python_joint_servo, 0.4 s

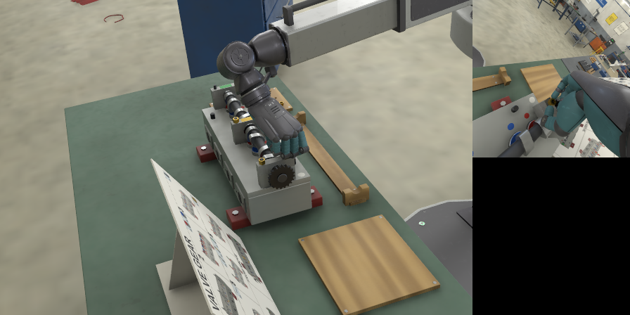R joints -7 87 250 34 -99 -109, 711 186 145, 2 -1 -100, -47 88 -1, 4, tips 18 31 104, 18 64 105, 6 36 86, -9 31 78, -18 32 70. Torso joints 711. Base. Camera 1052 1185 850, -19 -81 -55, -95 30 -12
arm.servo_j([-0.130, 1.518, 0.250, 0.600, -1.724, -1.899])
arm.gripper.move(0.004)
arm.move_thumb(0.018, 0.031, 0.104)
arm.move_index(0.018, 0.064, 0.105)
arm.move_middle(0.006, 0.036, 0.086)
arm.move_ring(-0.009, 0.031, 0.078)
arm.move_little(-0.018, 0.032, 0.070)
torso.move(0.711)
base.move(0.000, 0.000, 0.000)

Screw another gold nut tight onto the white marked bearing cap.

arm.servo_j([-0.168, 1.518, 0.289, 0.504, -1.930, -2.204])
arm.gripper.move(0.003)
arm.move_ring(-0.009, 0.031, 0.077)
